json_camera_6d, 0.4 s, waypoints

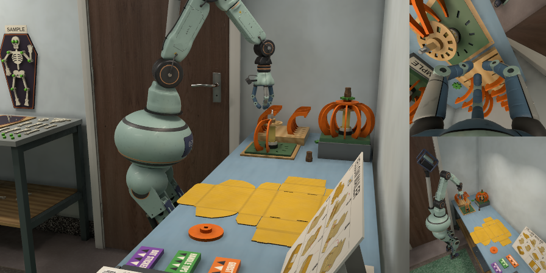R 261 -137 2017, 1 98 20, -9 -20 98, 20, tips 0 -18 146, 15 9 147, -16 9 146. Base. Camera 1307, -1 -97 -24
{"arm": {"position": [0.261, -0.137, 2.017], "rotation": [-0.995, 0.031, -0.090, -0.095, -0.197, 0.976], "gripper": 0.020, "thumb": [0.000, -0.018, 0.146], "index": [0.015, 0.009, 0.147], "middle": [-0.016, 0.009, 0.146]}, "base": [0.000, 0.000, 0.000]}

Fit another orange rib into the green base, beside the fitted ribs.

{"arm": {"position": [0.284, -0.154, 2.109], "rotation": [-0.958, -0.056, 0.281, 0.286, -0.207, 0.936], "gripper": 0.021, "thumb": [0.000, -0.018, 0.146], "index": [0.015, 0.009, 0.146], "middle": [-0.016, 0.009, 0.146]}, "base": [0.000, 0.000, 0.000]}
